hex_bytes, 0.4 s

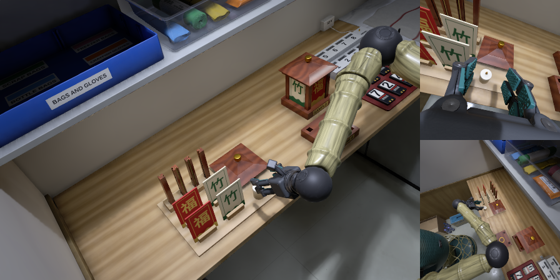R 31 859 647, -46 64 61, 80 0 60, 63. Camera 1901, -12 71 70, 99 17 0

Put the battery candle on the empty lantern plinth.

7D67FE85E80080080092D
